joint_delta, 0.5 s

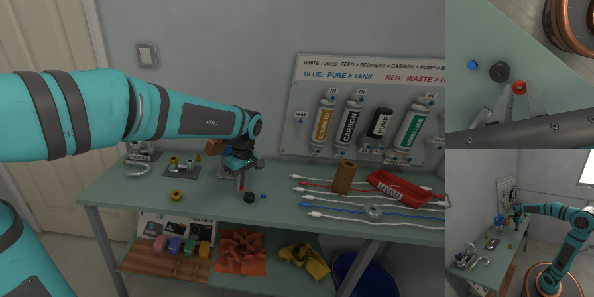R joints 40 -8 117 0 71 -80, 441 -325 71, -1 0 -100, -64 77 0, 22. Camera -101 -229 501, 88 -6 -47, -5 -100 3

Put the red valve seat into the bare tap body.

R345508475501520447497
